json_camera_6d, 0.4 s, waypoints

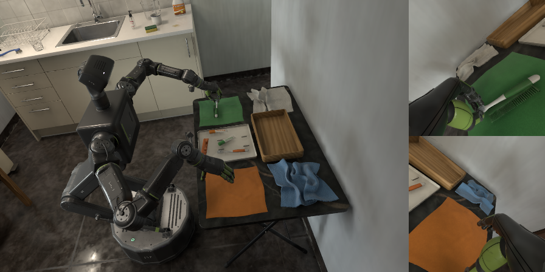R 51 169 1166, 14 74 66, 99 -11 -10, 96, tips 15 -12 123, 21 106 124, 4 106 125, -13 107 122, -28 104 102. L 71 -216 1722, 34 70 63, -94 24 25, 6, tips 14 -37 124, 24 -57 125, 6 -58 125, -10 -43 56, -22 -42 51. Base. Camera 1029, -15 -73 -66
{"right": {"position": [0.051, 0.169, 1.166], "rotation": [-0.001, -0.670, 0.743, 0.990, -0.107, -0.095], "gripper": 0.096, "thumb": [0.015, -0.012, 0.123], "index": [0.021, 0.106, 0.124], "middle": [0.004, 0.106, 0.125], "ring": [-0.013, 0.107, 0.122], "little": [-0.028, 0.104, 0.102]}, "left": {"position": [0.071, -0.216, 1.722], "rotation": [-0.026, 0.673, -0.740, -0.939, 0.236, 0.248], "gripper": 0.006, "thumb": [0.014, -0.037, 0.124], "index": [0.024, -0.057, 0.125], "middle": [0.006, -0.058, 0.125], "ring": [-0.010, -0.043, 0.056], "little": [-0.022, -0.042, 0.051]}, "base": [0.000, 0.000, 0.000]}

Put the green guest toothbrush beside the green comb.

{"right": {"position": [0.051, 0.169, 1.166], "rotation": [-0.001, -0.670, 0.742, 0.990, -0.107, -0.096], "gripper": 0.096, "thumb": [0.015, -0.012, 0.123], "index": [0.021, 0.106, 0.124], "middle": [0.004, 0.106, 0.125], "ring": [-0.013, 0.107, 0.122], "little": [-0.028, 0.104, 0.102]}, "left": {"position": [0.071, -0.210, 1.726], "rotation": [0.003, 0.669, -0.743, -0.940, 0.254, 0.226], "gripper": 0.000, "thumb": [0.016, -0.048, 0.120], "index": [0.022, -0.050, 0.123], "middle": [0.005, -0.052, 0.123], "ring": [-0.010, -0.043, 0.056], "little": [-0.021, -0.041, 0.051]}, "base": [0.000, 0.000, 0.000]}
